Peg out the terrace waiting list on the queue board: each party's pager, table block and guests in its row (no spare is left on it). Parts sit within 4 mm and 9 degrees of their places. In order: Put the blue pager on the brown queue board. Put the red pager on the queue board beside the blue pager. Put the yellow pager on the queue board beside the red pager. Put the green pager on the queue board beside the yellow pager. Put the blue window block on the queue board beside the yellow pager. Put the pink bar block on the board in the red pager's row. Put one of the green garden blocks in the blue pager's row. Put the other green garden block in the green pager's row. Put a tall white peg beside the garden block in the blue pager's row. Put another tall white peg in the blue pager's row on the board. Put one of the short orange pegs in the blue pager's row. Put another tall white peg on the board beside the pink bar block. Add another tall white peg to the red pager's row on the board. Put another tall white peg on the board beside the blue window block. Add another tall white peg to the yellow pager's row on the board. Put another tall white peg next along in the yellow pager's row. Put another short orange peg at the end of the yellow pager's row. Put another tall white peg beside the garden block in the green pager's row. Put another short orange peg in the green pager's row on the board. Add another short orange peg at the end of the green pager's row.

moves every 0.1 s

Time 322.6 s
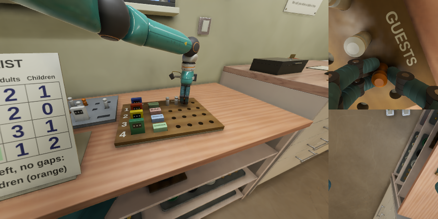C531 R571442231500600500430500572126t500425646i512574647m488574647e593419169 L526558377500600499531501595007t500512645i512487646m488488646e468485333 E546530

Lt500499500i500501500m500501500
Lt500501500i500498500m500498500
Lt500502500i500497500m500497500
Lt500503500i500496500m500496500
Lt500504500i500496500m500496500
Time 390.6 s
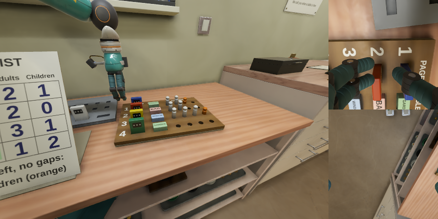C531 R571441231500600500430500572126t500425646i512574647m488574647e594418169 L455540350500600500487500599021t500520645i512481646m488482647e396452322 E546530

L445500500500502500500e492450475
L445500499e496456476
L445499499500502500500
L445501499
L445500500500502501500
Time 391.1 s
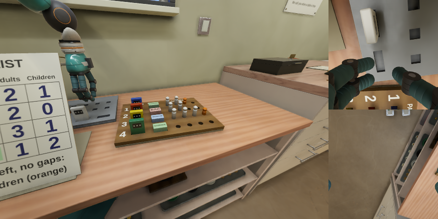C531 R571442231500600500430500572126t500425646i512574647m488574647e593418169 L426540350500600500490500599021t500520645i512481646m488482647e395430309 E546531

L445500499500502501500
L445500498500502501500
L445500498500502500500
L445500499500502500500
L445500499500502501500
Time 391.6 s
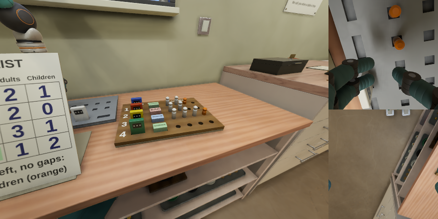C531 R571442231500600500430500572126t500425646i512574647m488574647e593418169 L396540349501600500493500600021t500520645i512481646m488482647e392425303 E546530

L445500498500502501500
L446501498500502501500
L447504499500502501500e488512497
L456509499
L472513499
